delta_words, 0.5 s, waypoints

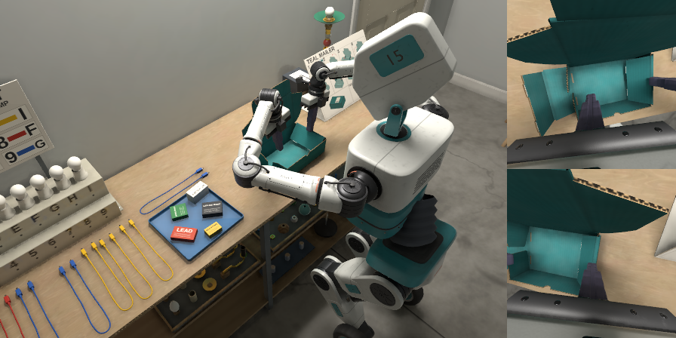R 182 1020 1296, -11 99 -9, 71 15 69, 0. L 46 994 1154, 13 98 13, 70 -19 69, 0. Base. Camera 1858, -4 69 72, 100 6 0

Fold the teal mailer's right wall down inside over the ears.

R right 2 down 15 away 2 tipaway 0 open 1 L right 60 down 10 away 50 tipaway 14 tipright 15 open 1 B499500500
